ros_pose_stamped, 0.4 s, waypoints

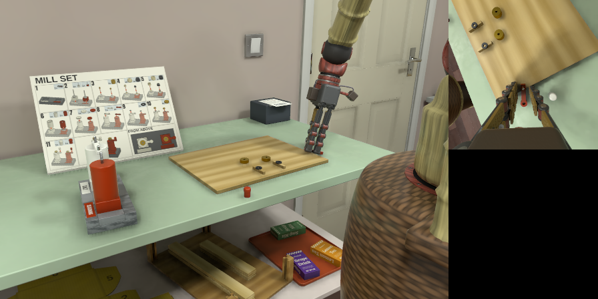R 531 -212 891, 1 29 -96, 86 -49 -14, 28. Camera -176 615 1253, 77 -55 -33, -59 -81 -2
pose: {position: {x: 0.5310, y: -0.2122, z: 0.8906}, orientation: {x: -0.860, y: -0.489, z: -0.075, w: 0.125}}
gripper: {position: 0.0280}

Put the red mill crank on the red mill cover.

pose: {position: {x: 0.5305, y: -0.2126, z: 0.8903}, orientation: {x: -0.860, y: -0.490, z: -0.075, w: 0.125}}
gripper: {position: 0.0080}
